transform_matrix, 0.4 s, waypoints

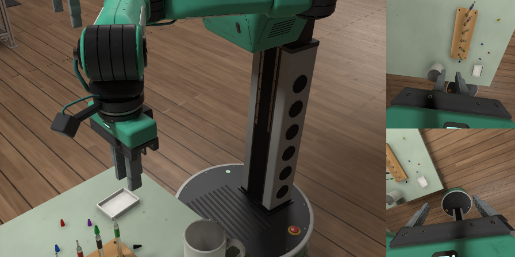R 579 12 386, 0 0 -100, 0 -100 0, 110. L 646 429 254, 0 1 -100, 14 -99 -1, 25. Camera 828 891 675, -45 -69 -56, -84 55 0
right matrix: 1.000 0.000 -0.002 0.579 0.000 -1.000 -0.001 0.012 -0.002 0.001 -1.000 0.386; gripper: 0.110
left matrix: 0.990 0.143 0.004 0.646 0.143 -0.990 0.008 0.429 0.005 -0.007 -1.000 0.254; gripper: 0.025

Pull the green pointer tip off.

right matrix: 1.000 0.000 -0.001 0.579 0.000 -1.000 -0.001 0.012 -0.001 0.001 -1.000 0.386
left matrix: 0.985 0.174 0.012 0.699 0.174 -0.985 0.007 0.396 0.013 -0.005 -1.000 0.197
